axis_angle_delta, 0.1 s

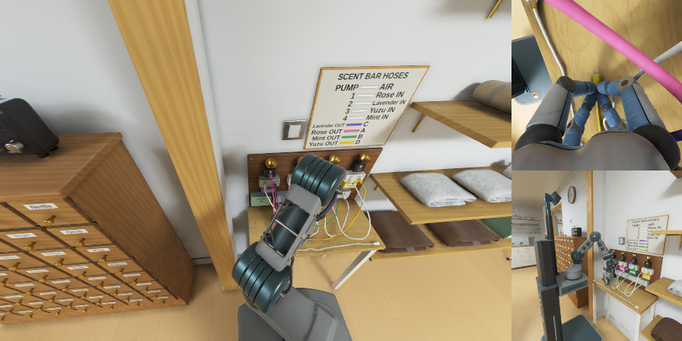R 418 -66 21, 8 18 -98, 53 -84 -11, 8, tips 0 -15 156, 15 0 156, 0 12 158, -10 0 158. Base. Camera 24 154 811, 75 -8 -66, -11 -99 0

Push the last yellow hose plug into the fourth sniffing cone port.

position: -0.5 -0.2 0.7; rotation: 0.99 -0.12 -0.01 2.0; gripper: 0.0; thumb: 0.0 1.0 -0.4; index: -1.5 0.0 -0.8; middle: 0.0 -2.1 -1.1; ring: 1.9 0.0 -1.1
base: 0.0 0.0 0.0
